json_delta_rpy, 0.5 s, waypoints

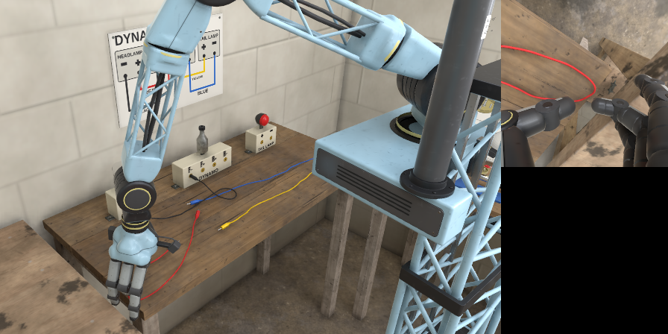R 419 539 898, 8 4 -100, -61 79 -2, 20, tips 0 -24 154, 30 82 181, 0 20 159, -30 53 186. Base. Camera -366 866 1692, 66 -57 -50, -64 -77 3

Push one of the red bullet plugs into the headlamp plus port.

{"arm": {"position": {"x": 38.6, "y": -64.1, "z": 36.9}, "rotation": {"roll": 0.6, "pitch": 0.1, "yaw": -7.9}, "grip": 0.00, "thumb": {"thumb_x": 0.0, "thumb_y": 0.4, "thumb_z": 3.4}, "index": {"index_x": 0.0, "index_y": 24.4, "index_z": -13.1}, "middle": {"middle_x": 0.0, "middle_y": -8.5, "middle_z": -3.8}, "ring": {"ring_x": 0.0, "ring_y": 54.3, "ring_z": -17.9}}}
